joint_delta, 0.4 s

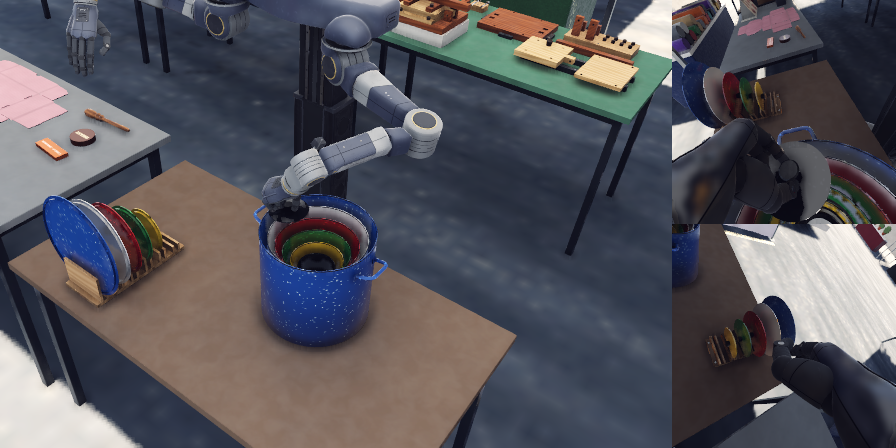R joints 86 92 -60 91 107 -94 -24, 401 -402 522, -11 -8 -99, 81 56 -14, 19, tips 51 87 76, 21 120 117, 4 123 122, -13 124 115, -30 109 99. L joints 70 78 -92 89 115 -85 -53, 379 260 322, -34 1 -94, -21 97 9, 10, tips 15 -30 124, 15 -64 125, 7 -45 63, -10 -42 56, -22 -42 51. Torso joints 671. Base. Camera 1377 1083 1345, -64 -43 -64, -59 81 5

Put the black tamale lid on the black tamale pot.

R499501500499500500500501t500500499i500500500r500500500l500500500 L534455453349489448345490t500485495i503517494m500500500r499499499l500500500 T499 B500500500
